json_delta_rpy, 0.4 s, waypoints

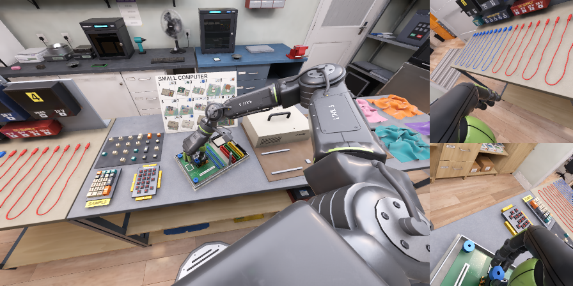R 432 -132 82, 0 0 -100, -4 100 0, 12, tips 12 31 124, 24 58 126, 7 58 126, -10 40 58, -21 41 52. L 349 470 219, 0 0 -100, -82 -57 1, 96, tips 15 12 123, 21 -106 124, 4 -106 125, -13 -107 122, -28 -104 102. Base. Head -28 48. Camera 91 -36 574, 59 -32 -74, -47 -88 0

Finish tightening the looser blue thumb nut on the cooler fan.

{"right": {"position": {"x": 0.7, "y": 0.1, "z": 0.0}, "rotation": {"roll": 0.0, "pitch": 0.0, "yaw": 3.6}, "grip": 0.15, "thumb": {"thumb_x": 0.0, "thumb_y": -2.3, "thumb_z": 0.0}, "index": {"index_x": 0.0, "index_y": 2.2, "index_z": -0.1}, "middle": {"middle_x": -0.1, "middle_y": 2.1, "middle_z": 0.0}, "ring": {"ring_x": 0.1, "ring_y": 0.5, "ring_z": -0.1}, "little": {"little_x": 0.3, "little_y": 0.1, "little_z": -0.3}}, "left": {"position": {"x": 0.2, "y": 0.0, "z": 0.0}}, "base": {"forward": 0.1, "left": 0.1, "turn_left": 0.0}}
